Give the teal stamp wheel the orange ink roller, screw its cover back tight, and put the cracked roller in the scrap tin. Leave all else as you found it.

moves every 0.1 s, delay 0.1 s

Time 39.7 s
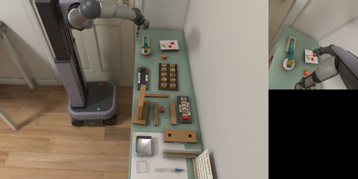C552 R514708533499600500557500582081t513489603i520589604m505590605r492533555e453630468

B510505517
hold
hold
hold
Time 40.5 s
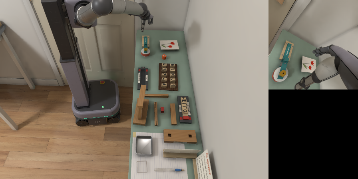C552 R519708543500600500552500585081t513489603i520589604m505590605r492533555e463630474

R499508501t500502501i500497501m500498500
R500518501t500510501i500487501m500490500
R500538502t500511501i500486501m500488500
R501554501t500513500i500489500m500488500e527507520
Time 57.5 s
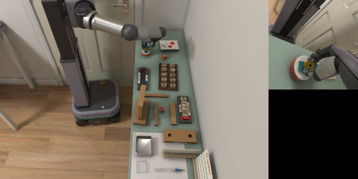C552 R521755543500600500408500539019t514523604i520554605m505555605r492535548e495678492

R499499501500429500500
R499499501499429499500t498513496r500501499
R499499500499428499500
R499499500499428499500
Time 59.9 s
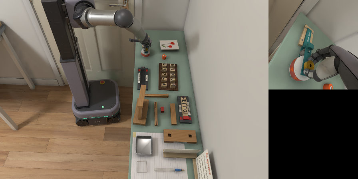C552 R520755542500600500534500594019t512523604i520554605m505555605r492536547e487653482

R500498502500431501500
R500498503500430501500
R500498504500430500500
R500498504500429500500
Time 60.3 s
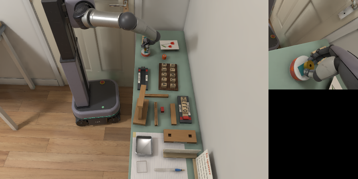C552 R520755542500600500455500589019t512523604i520554605m505555605r492536547e491660487

R500498504500429500500
R500499504500429501500
R500499504500429501500
R499499504500430501500
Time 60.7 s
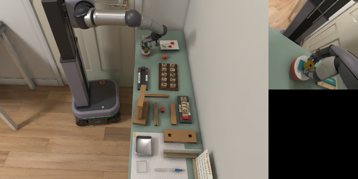C552 R521755542500600500401500517019t512523604i520554605m505555605r492536547e498667506

R499499504500431500500
R499499504500434500500
R499499504500445500500
R498499504500459500500e499493515
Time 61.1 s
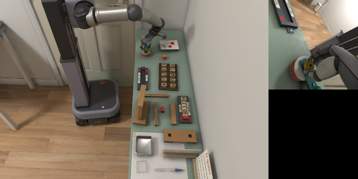C552 R521755542500600500417500444019t512523604i520554605m505555605r492536547e499665518

R498499503500476500500e499496505
hold
Rt498513496m501493497
hold
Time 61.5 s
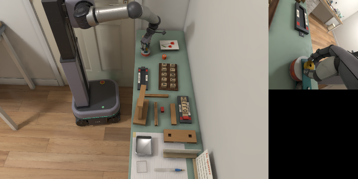C552 R521755543500600500431499428019t512523604i520554605m505555605r492536547e499664519

hold
hold
Rt500513497
R498499501
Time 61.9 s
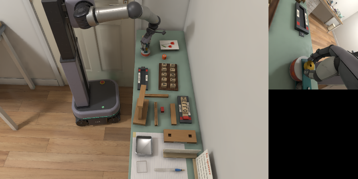C552 R520755543500600500431499428019t511523604i520554605m506555605r492536547e499664519

hold
hold
Rt502513496
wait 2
Rt501507499i499497500m500496499
R499499500500501500500t499500500i499500500m500499500
R499499500500503500500t500499500i500501500m500502500
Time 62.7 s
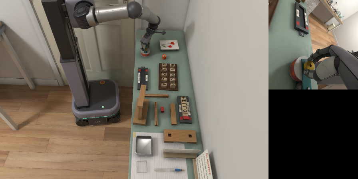C552 R520755543500600500431499428020t511522604i520554605m506555605r492536547e499664519

R499499500500506500500t500498500i500503500m500503500
R499499501500515500500t500497500i500504500m500504500
R499499501500526499500t500493500i500508500m500507500r500499502
R499499501500543499500t501494500r500499504
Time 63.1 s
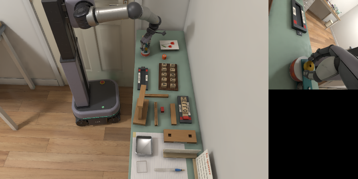C552 R520755543499600500424499436027t511519604i520558605m506559605r492536547e499665518

R500499500500557500500i500505500r500499504
R500499500500567500500t501499500r500499505
R500499500500570500500t501500500m499501500r500499504
R499499500500571500500r500499504
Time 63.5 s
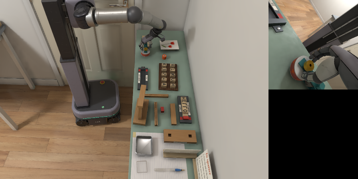C552 R520755543500600500400500496037t512514604i520564605m506564605r492535552e499667511

R498499500500570500500
R498498500500570500500
R498499500500570500500
R499498500500571500500
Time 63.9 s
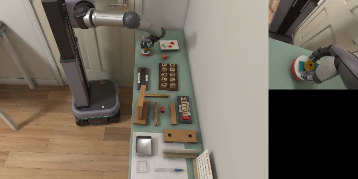C552 R520755543500600499437501577037t512514604i520564605m505565605r492534555e494663492

R499499500501571500500
R500499500501570500500
R500500499500567500500
R500500499500564500500
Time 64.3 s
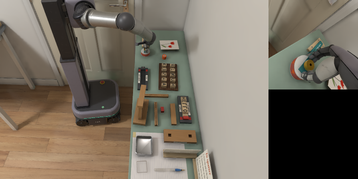C552 R520755543500600500504500600037t512514604i520564605m505565605r492534555e488658483

R499500500500560500500
R499499500500558499500
R499499500499557499500
R500499500499557499500e510496522
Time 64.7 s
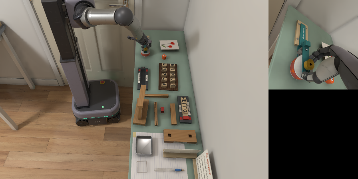C552 R520755542499600501574500567037t512514604i520564605m505565605r492534555e487650486

R499500501499558500500
R499500502499561500500
R499499502499564500500e517511535
R499499502499567500500
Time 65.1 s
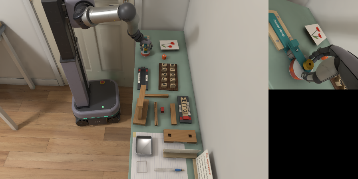C552 R520755543499600501600501502037t512514604i520564605m505565605r492534555e492651496

R498499502499569500500
R499499501499570500500
R499499501498570500500e511524528
R499499501499570500500
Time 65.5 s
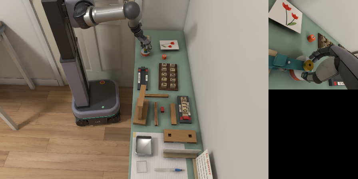C552 R520754543500600501577501436037t512514604i520564605m505565605r492534555e496656504

R499500501499569500500
R499500500500570500500
R500500500500570501500
R500499500500570501500
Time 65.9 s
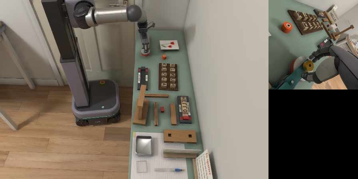C552 R520755543500600500495500400037t512514604i520564605m505565605r492534555e499667512

R500499500500570501500
R500499500500570500500
R500499500499570500500
R499499500499570500500
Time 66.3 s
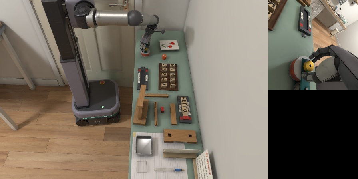C552 R520755543500600500423500436037t512514604i520564605m505565605r492534555e499673510

R499499500500570500500
R499499500500571500500
R499499500500571500500
R499499501500571500500
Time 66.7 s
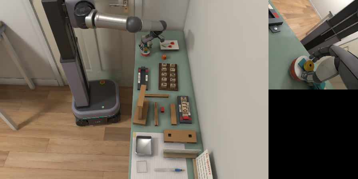C552 R520754543500600500400500503037t512514604i520564605m505565605r492534555e498676502

R498499501500570500500
R498498501500570500500
R498498501500570500500
R499499501500568500500
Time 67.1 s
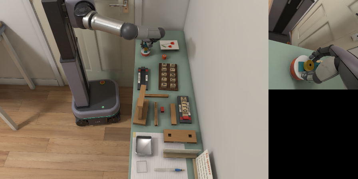C552 R520755543500600499442501582037t512514604i520564605m505565605r492534555e490673482

R499499501500565500500
R500499501501556500500
R500499500501547500500
R500499500501537500500
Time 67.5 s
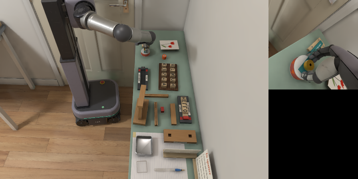C552 R520755543500600499508501600037t512514604i520564605m505565605r492534555e484666474

R500500500501530500500
R500500501500526500500
R500499501500523500500
R500499502500520500500
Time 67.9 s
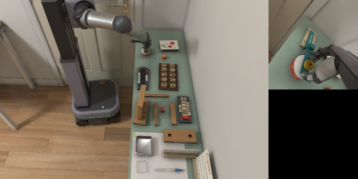C552 R520755543499600500540500592037t512514604i520564605m505565605r492534555e486655481

R500499501500515500500
R499499501499509499500
hold
R499500501
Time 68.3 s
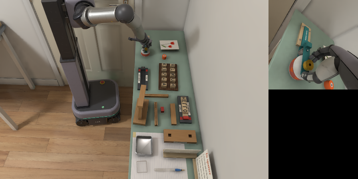C552 R520755543500600500552500585037t512514604i520564605m505565605r492534555e488648488

R500500501500500500500
hold
hold
R499499501
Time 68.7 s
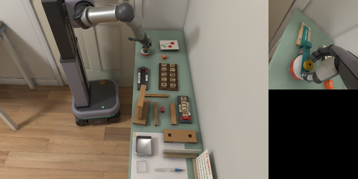C552 R520755543500600500552500585037t512514604i520564605m505565605r492534555e488649488

Rt500505500i500495500m500495500
R499499502
R499499502500499500500t500505500i500495500m500495500
Rt500504500i500495500m500495500
R499500502500498500500t500504500i500495500m500495500
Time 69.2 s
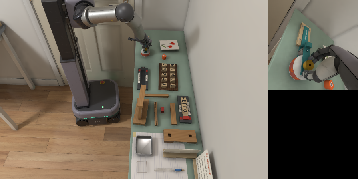C552 R520755543500600500552500586027t512519604i520558605m505559605r492534555e488649488

Rt500504500i500495500m500495500
Rt500499500i500499500m500494500
R499499501500499500500t500501500i500499500m500499500
R499499500500496500500t501507499i500496499m500498499r500500499
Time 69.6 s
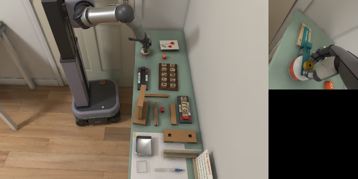C552 R520755543500600500551500586022t512520605i520555606m505555606r492534555e488649488

R499499499500491500500t501513497i499494498m500496497r500500497
R500500500500485500500t501512497
R500499500500480500500i499494498m500495498r500500498
R500499500500478500500r500500498
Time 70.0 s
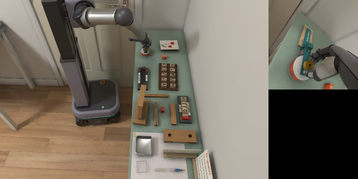C552 R520755543500600500540500592020t513522604i520555605m505554605r492534553e486656480

R499499500500477500500r500500498
R499499501500475500500r500500498
R499498502500470500500
R499498502500462500500r500500498
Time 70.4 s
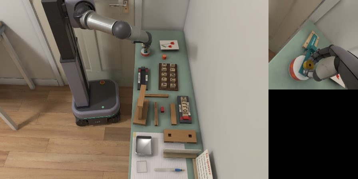C552 R520755543499600500513500599019t513522604i520555605m505554605r492534550e484668473

R499498502500452500500
R499499502500442500500
R499499502501435500500t499510498r500501498
R499499502501431500500t499511497i499493498
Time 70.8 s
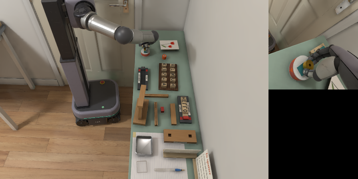C552 R520755543500600499467501594019t513522604i520555605m505554605r492534549e487674476

R499498501501430500500t499513496i499492498m500495498
R499498501500429500500t500514496r500501499
R499499500500429500500t500515496i499491498m500494498
R499499500499429500500t500514496r500501500
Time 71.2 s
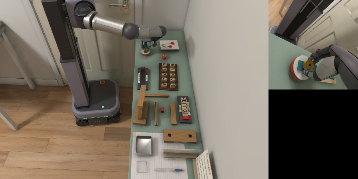C552 R520755543500600501409500541019t513523604i520555605m505553605r492535547e495677492

R499499500499429500500
R499499500499429500500
R499499501500429500500t500512497i499493498m500495498
R498499501500429500500t500514497i499492498
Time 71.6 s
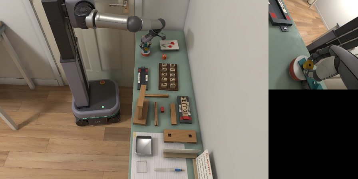C552 R520755543500600500413500451019t513523604i520554606m505553605r492536547e499676508

R498499501500429499500t500512497
R498499501500429499500t500514496
R498499501500429500500m500494498
R498499501500429500500i498491497
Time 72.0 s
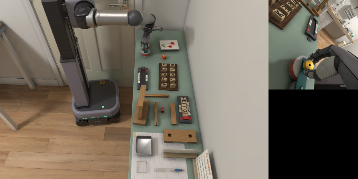C552 R520755543500600500478500402019t513523604i520555606m505553605r492536547e499669511

R498499501500430500500t500514496
R497499501500430500500
R497499501500430500500
R498499501500429500500e490478471
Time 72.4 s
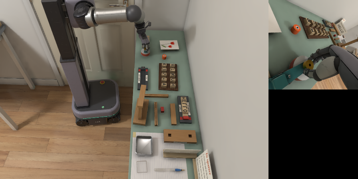C552 R520755543500600500557500418019t513523604i520555605m505553605r492536547e497660506

R498499500500429500500
R498499500500430500500
R498499500500430500500
R499499499500432500500e481487463
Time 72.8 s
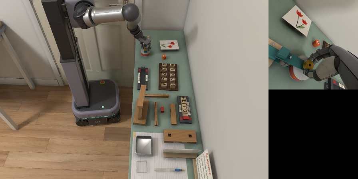C552 R520754543500600500599500487019t512523604i520555605m505554605r492536547e493653495

R499500499500434500500
R500500498500436500500
R500500498500438500500
R500500498500438500500
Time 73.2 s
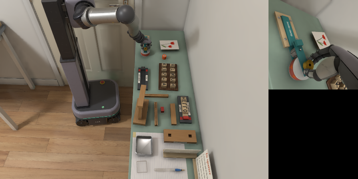C552 R520754543500600500580500560019t512523604i520555606m505554605r492536547e487651485

R500499498500437500500
R500499499500435500500e503519494
R501499499500433500500
R501499500500432500500
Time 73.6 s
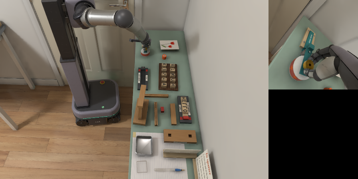C552 R519754543500600500517500598019t512523604i520555606m505554605r492536547e487656482

R502499501500431500500
R501499502500430500500
R500499503500430500500
R500499503500430501500
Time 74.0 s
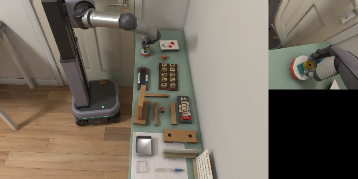C552 R520754543500600500449500586019t512523604i520555605m505554605r492536547e492662489

R500499502500430501500
R499499501500433501500
R499499501500440500500
R499499501500455500500
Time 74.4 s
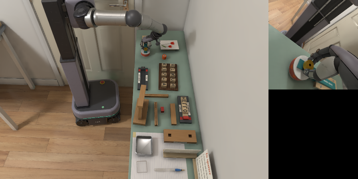C552 R520754543500600500402500521019t512523604i520555605m505554605r492536547e498667504

R499499501500474500500t502511497i499492498m500494498
Rt502509498i499493498m500495498
hold
hold
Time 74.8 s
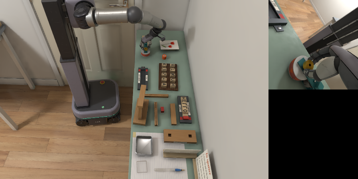C552 R520754543499600500402499481019t512523604i520555605m505554605r492536547e499667512

hold
hold
Rt500505499i500497499m500498499
R499499500500501500500t499500500i500500501m500500501
R499499500500503500500t500499500i500502500m500502500
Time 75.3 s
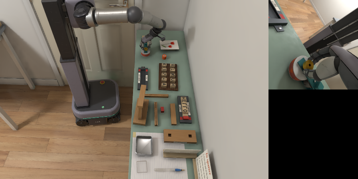C552 R520754543499600500402499481020t513522605i520555605m505554605r492536547e499667512

R499499501499507500500t500497500i500503500m500503500
R499500501499520499500t500496499i500504499m500504499
R499499501499536499500t500493500i500508500m500509500r500499502
R499499500500552500500t500495500r500499504
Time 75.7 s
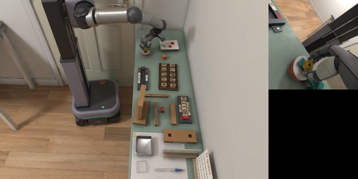C552 R520754543500600500400500494028t512518604i520559605m505558605r492536547e499667509

R499499500500563500500m500505500r500499504
R499499500500568500500r500499505
R499499501500569500500r500499504
R499499501501565500500r500499503
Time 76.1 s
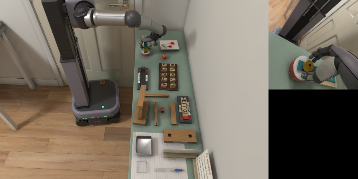C552 R520755543500600499415500553038t512514604i520564606m505564605r492535552e496665498

R499499501501556500500r500500502
R499499500500537500500r500500501
R499499501500519500500
R500499501
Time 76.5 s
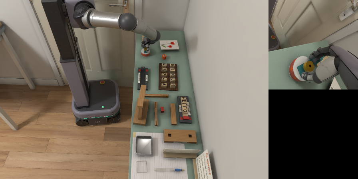C552 R520754543500600500470500595038t512514604i520564606m505564605r492534555e490660485

hold
hold
hold
R499500501500499500500t501504500i500495500m500496500
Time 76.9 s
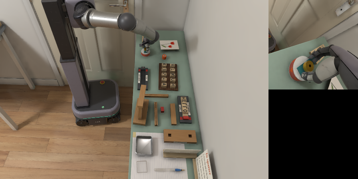C552 R520754543500600500472500596038t512514604i520564606m505564605r492534555e490660485

R500500500t501505500i500494500m500495500
R500500500500498500500t500505500i500494500m500495500
Rt500505500i500493500m500495500
R499499501500498500500t500504500i500493500m500495500
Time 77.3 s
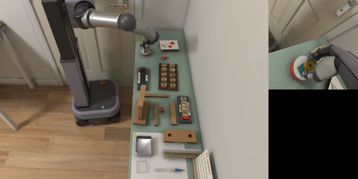C552 R520755543499600500471500596026t513519605i520557606m505558605r492534555e490660485

R499499501t500504500i500493500m500495500
R500499501500498500500t500499500i500499499m500495500
R500500501500497499500m500497500
R500500501500487499500t501507499i499494499m500498499
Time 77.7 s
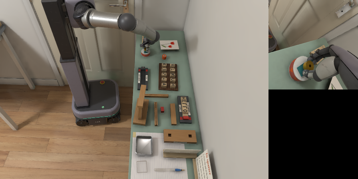C552 R520754543499600500469499595022t512519605i521554606m505554606r492534555e490660485

R499499501500475500500t501513497i499492499m500497498r500500498
R499499501499457500500t501513497
R499499501499443500500i499492497m500496498r500500497
R500499501500433500500
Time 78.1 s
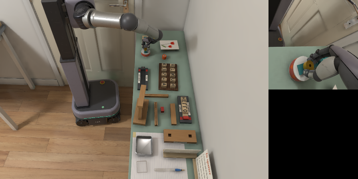C552 R520754543500600500433500574019t512521604i521553606m506554605r492534553e494664492

R500499501500430500500t502513497i498491497m499495498r500500498
R499499501500430500500t502515496r500500498
R499499501500432500500t502516496i498490497m500494498r500500498
R499499501500441500500r500500498
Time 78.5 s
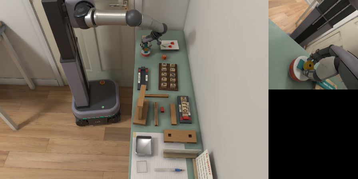C552 R520755543500600501400500502019t512522604i521553606m505553605r492534550e498667508

R499499501499453500500i498489497r500500498
R499497501499471500500
R499495500
R499494500r500501499
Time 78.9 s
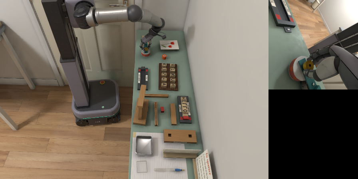C552 R520754543500600500408500460019t512522604i521553606m506553605r492534549e499666515

R499494500
hold
R499497501
Rt503515496m499495498r500501499
